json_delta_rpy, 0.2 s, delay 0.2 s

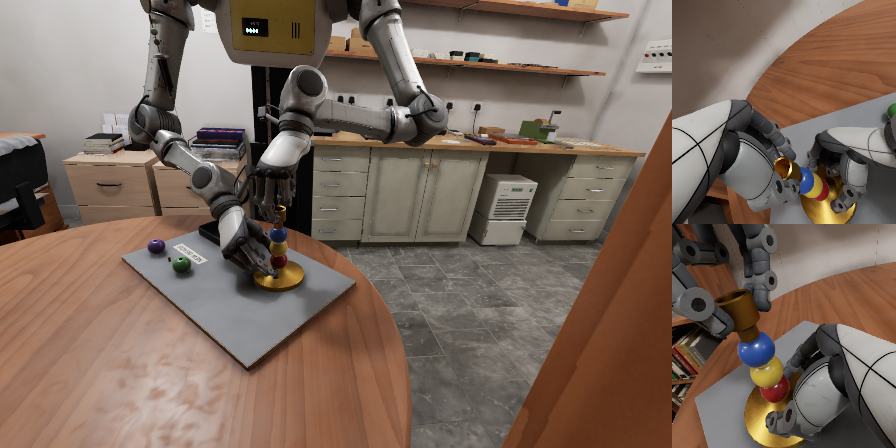R 538 46 43, 8 74 -66, 99 -13 -3, 27, tips 14 20 134, 17 80 136, 7 47 79, -11 44 70. L 540 50 160, 0 2 -100, -95 31 1, 22, tips 15 -29 134, 26 -66 135, 6 -69 134, -11 -44 69. Base. Camera 1071 120 392, -90 8 -43, 5 100 6

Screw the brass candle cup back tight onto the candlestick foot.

{"right": {"position": {"x": 0.1, "y": 0.3, "z": -0.1}, "grip": 0.25}, "left": {"position": {"x": -0.7, "y": -0.9, "z": -0.1}, "rotation": {"roll": -0.1, "pitch": -0.2, "yaw": -22.6}, "grip": 0.06, "ring": {"ring_x": 0.0, "ring_y": 0.0, "ring_z": -1.8}}}
